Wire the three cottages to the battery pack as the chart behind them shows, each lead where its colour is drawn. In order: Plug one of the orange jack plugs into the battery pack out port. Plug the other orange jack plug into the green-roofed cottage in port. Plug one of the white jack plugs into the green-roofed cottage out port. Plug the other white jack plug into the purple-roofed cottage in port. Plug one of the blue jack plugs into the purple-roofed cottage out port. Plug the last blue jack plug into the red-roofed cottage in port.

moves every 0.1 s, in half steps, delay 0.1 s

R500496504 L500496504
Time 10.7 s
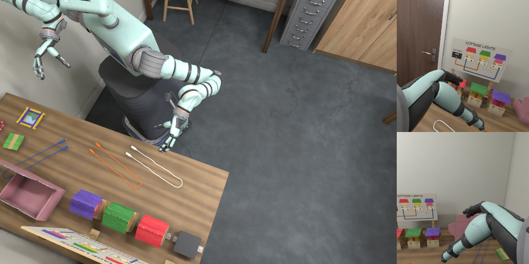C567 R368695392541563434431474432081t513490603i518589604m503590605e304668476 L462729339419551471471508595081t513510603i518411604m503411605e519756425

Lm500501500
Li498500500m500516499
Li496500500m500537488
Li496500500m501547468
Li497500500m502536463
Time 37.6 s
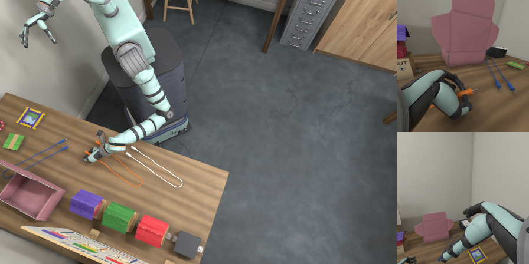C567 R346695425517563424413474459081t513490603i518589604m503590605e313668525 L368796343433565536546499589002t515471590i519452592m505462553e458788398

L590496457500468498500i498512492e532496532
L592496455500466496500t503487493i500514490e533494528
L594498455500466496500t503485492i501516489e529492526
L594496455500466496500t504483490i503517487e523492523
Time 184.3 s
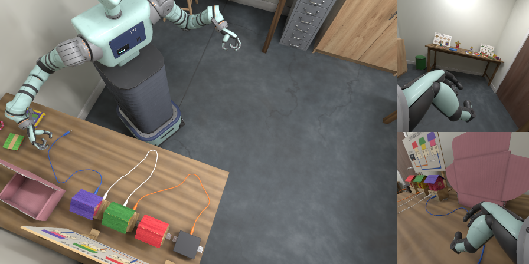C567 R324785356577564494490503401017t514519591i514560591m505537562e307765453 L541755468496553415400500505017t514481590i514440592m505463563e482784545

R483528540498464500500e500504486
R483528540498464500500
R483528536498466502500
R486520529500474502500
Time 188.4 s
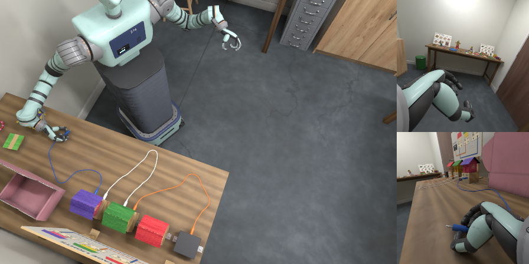C567 R332806373572565523531500405011t514520590i515550592m506537559e313773453 L541755468496553415400500505017t514481590i514440592m505463563e482784545

Ri501495500
Ri500497500
Rt500504499i500497498
Rt501510497i502493495m500499500
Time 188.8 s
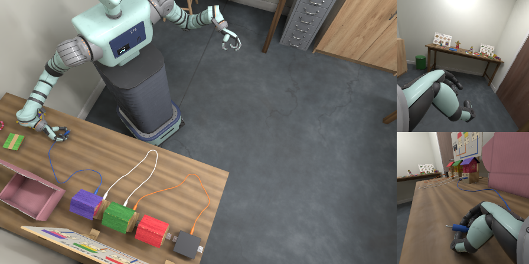C567 R332806373572565523531500405008t514520590i516544592m506537559e313773453 L541755468496553415400500505017t514481590i514440592m505463563e482784545

Rt501515495i502489492m500500498
R500500502i502489492m500500498
R500494502t501514494i500488492m500500498
R500486500m500500498
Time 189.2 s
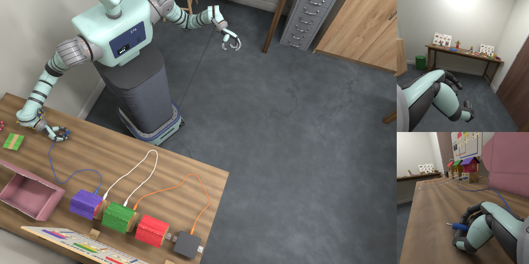C567 R332806373572565524531500405003t514525590i517543590m506537558e313773453 L541755468496553415400500505017t514481590i514440592m505463563e482784545

R500480500t502511494i502489493m500500498
R500472502t502506496i501492496m500500498
R500458502t502504497i501494497m500500498
R500448500i501493497m500500498
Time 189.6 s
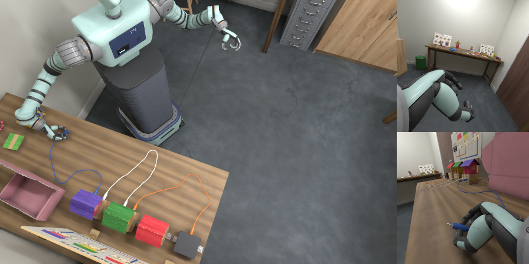C567 R332802373573564524531500405002t514525591i516544591m506537555e312771454 L541755468496553415400500505017t514481590i514440592m505463563e482784545

R500442500t501505497i501492496
R500446500t501506496i501490494m500501499
R500462500t500508495i501489492e490488501
R500478500t500509495i503488492
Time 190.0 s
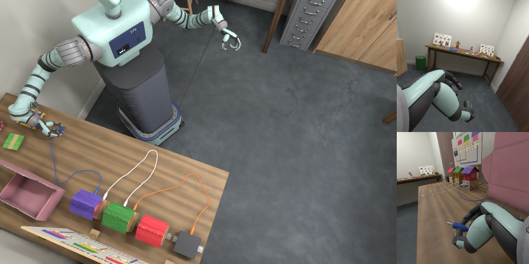C567 R332790373573565524531500405003t515525591i516544592m506538553e307765455 L541755468496553415400500505017t514481590i514440592m505463563e482784545

R500488500t500508496
Rt500504498i502492496m500500499
hold
hold
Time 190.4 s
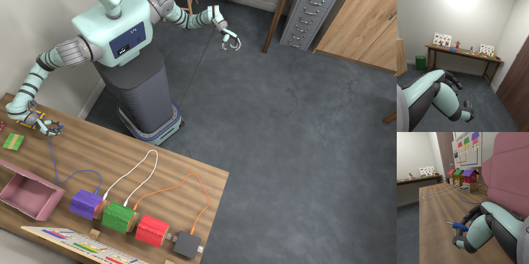C567 R332787373573564524531500405003t515526591i516544592m506538553e306764455 L541755468496553415400500505017t514481590i514440592m505463563e482784545

Ri502492495
R500504500t500507496i502489493m500500501
R500516500t500508495i503488492
R502530500
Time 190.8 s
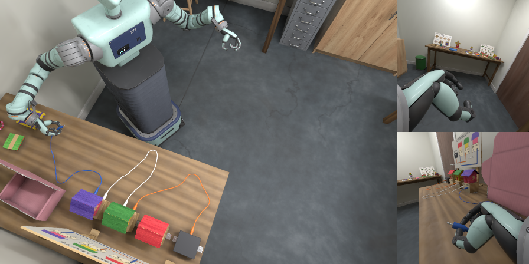C567 R332788373573564524531500405003t515525591i516544592m506538552e307764455 L541755468496553415400500505017t514481590i514440592m505463563e482784545

R500542500
R500548500t500509495i503488492
R500550500t500512493i503486489
R500544500t501514492i504484488e519524490
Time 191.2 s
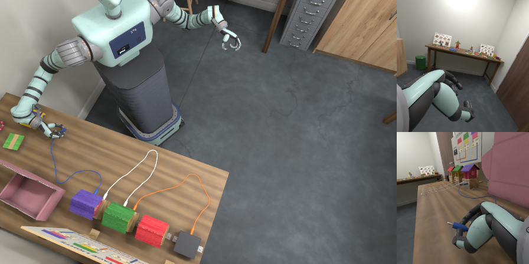C567 R332797373573564524531500405003t515526591i516544592m506538553e310769454 L541755468496553415400500505017t514481590i514440592m505463563e482784545

R500534500t501516490i504482486
R500522500t501509496i502490494
Rt501500500i500500501
Rt500499500i500501500
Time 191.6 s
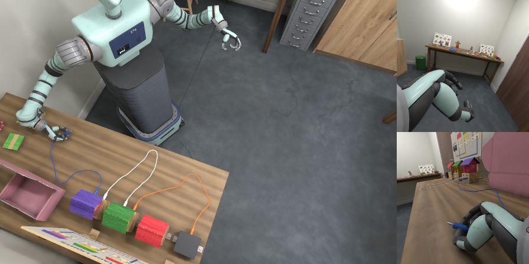C567 R332806373573564524531500405003t515526591i516544592m506538553e313773453 L541755468496553415400500505017t514481590i514440592m505463563e482784545

R500498500t500498500i500501500
Rt500497499i500501499
Rt500497499i500502499
Rt498492500i498513499m500499503
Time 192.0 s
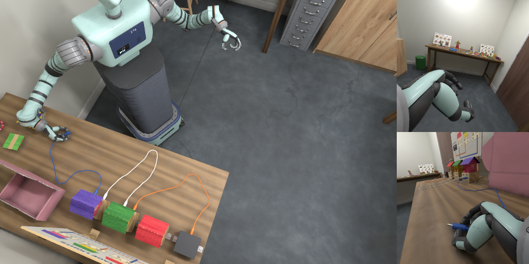C567 R332806373573564524531500405006t515523591i516546592m506538553e313773453 L541755468496553415400500505017t514481590i514440592m505463563e482784545

Rt498491500i498515499m500498505
Rt499495500i499511500m500497507
Rt499497500m499500508
R500494500t499501500m499501507
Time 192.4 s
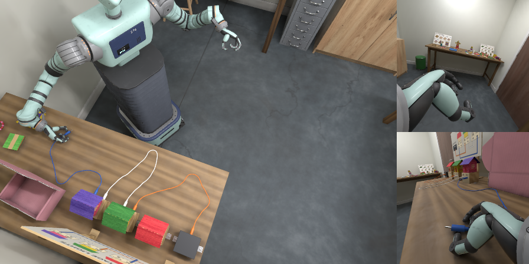C567 R332806373573564524531500405020t514515590i514560591m506536558e313773453 L541755468496553415400500505017t514481590i514440592m505463563e482784545

R500484500t499503500i500496499m500501503
R490474497t501511497i502488495m500500498
R475470491t502519494i503481491m500500497
R461470487t500500501i499504501m500501500
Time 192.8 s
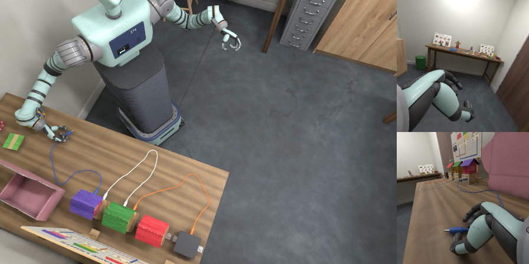C567 R331803373573564524531500405015t513519590i515556590m505536562e312771453 L541755468496553415400500505017t514481590i514440592m505463563e482784545

R453472486m500500502
R457476487
R471482490
R483488494
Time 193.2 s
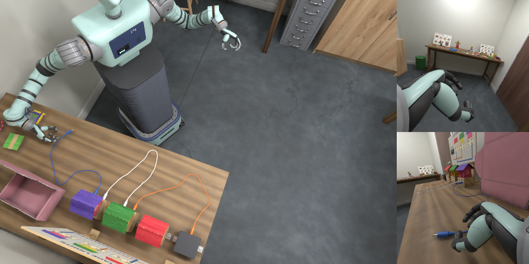C567 R322797370573564524531500405014t514521590i514558591m505536563e306766449 L541755468496553415400500505017t514481590i514440592m505463563e482784545

hold
hold
hold
R510502503500498500500
